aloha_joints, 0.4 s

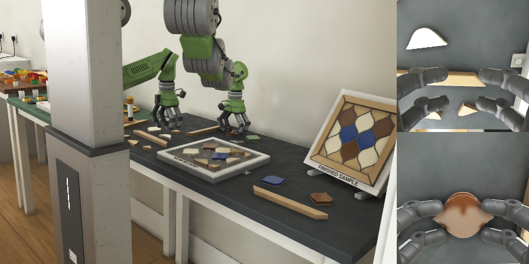R joints -30 46 8 36 145 109 84, 587 97 5, 0 0 -100, -2 100 0, 40, tips 19 -28 131, 18 27 131, -18 29 131, -18 -28 131. L joints -10 -68 77 98 128 137 -133, 288 164 60, 0 0 -100, -1 -100 0, 32, tips 19 24 131, 18 -24 131, -18 -23 131, -18 23 131. Torso joints 743. Base. Camera -559 -920 463, 65 70 -29, 74 -68 3
[-0.166, -1.182, 1.343, 1.716, 2.234, 2.393, -2.321, 0.25, 0.019, 0.024, 0.131, 0.018, -0.024, 0.131, -0.018, -0.023, 0.131, -0.018, 0.023, 0.131, -0.525, 0.805, 0.145, 0.621, 2.528, 1.907, 1.461, 0.32, 0.019, -0.028, 0.131, 0.018, 0.027, 0.131, -0.018, 0.029, 0.131, -0.018, -0.028, 0.131, 0.743, 0.000, 0.000, 0.000]

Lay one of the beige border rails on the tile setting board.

[-0.166, -1.182, 1.343, 1.716, 2.234, 2.393, -2.321, 0.25, 0.019, 0.024, 0.131, 0.018, -0.024, 0.131, -0.018, -0.023, 0.130, -0.018, 0.023, 0.131, -0.525, 0.798, 0.151, 0.626, 2.526, 1.912, 1.459, 0.18, 0.019, -0.025, 0.130, 0.018, 0.021, 0.129, -0.018, 0.021, 0.129, -0.018, -0.022, 0.129, 0.743, 0.000, 0.000, 0.000]
